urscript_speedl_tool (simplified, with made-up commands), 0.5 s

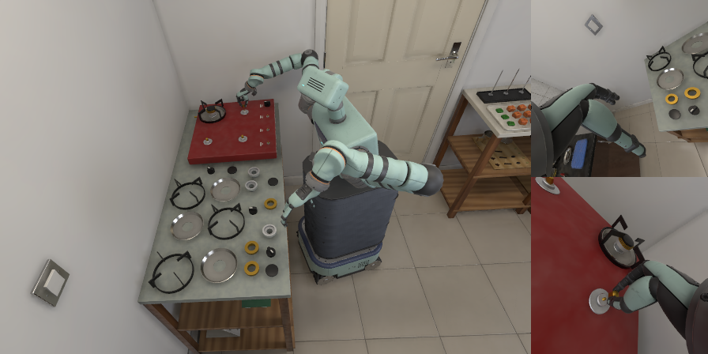R -223 1009 1501, 0 100 0, -98 -1 22, 3, tips 13 28 104, 13 49 105, 5 38 53. L 26 733 526, 0 100 0, 86 0 50, 81, tips 13 10 103, 18 -89 104, 3 -90 105. Base. Camera 1118, -7 73 68, 100 9 0

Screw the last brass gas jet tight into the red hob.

right: speedl(in_tool([-0.003, 0.001, 0.035, 0.00, 0.00, 0.00]), a=5)
right: rq_move(255)
right: set_thumb([0.000, 0.000, 0.000])
right: set_index([0.000, 0.000, 0.000])
right: set_middle([0.000, 0.000, 0.000])
left: speedl(in_tool([0.000, 0.000, 0.000, 0.00, 0.00, 0.00]), a=5)
left: rq_move(0)
left: set_thumb([0.000, 0.000, 0.000])
left: set_index([0.000, 0.000, 0.000])
left: set_middle([0.000, 0.000, 0.000])
set_base([0.000, 0.000, 0.000])
